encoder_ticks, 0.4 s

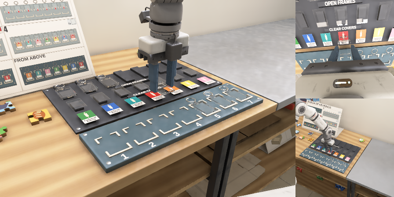R joints -2 36 112 -1 30 -18, 558 14 42, 3 -1 -100, 36 -93 2, 39. Torso joints 483. Camera 0 197 317, 85 -23 -47, -24 -97 2
2026,2457,3327,2031,2389,1843,39,483

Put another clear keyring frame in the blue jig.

2056,2417,3453,2016,2305,1828,36,483
